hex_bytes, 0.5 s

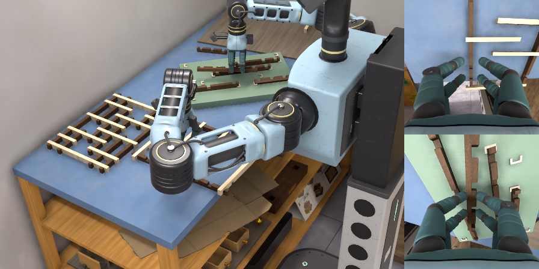R 64 1029 1748, -1 100 -2, 11 2 99, 12, tips 19 -14 130, 19 14 130, -19 14 130, -19 -15 130. L -112 989 1273, -4 99 10, 57 -6 82, 23, tips 19 20 131, 19 -20 131, -19 -19 131, -19 19 131. Base. Camera 1911, -3 60 80, 100 6 0

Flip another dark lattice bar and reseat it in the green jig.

81C38151DAC08379C2FFF800800800800800800800800800800800800800800800800800800CB5800800800800800800800800800800800800800800800
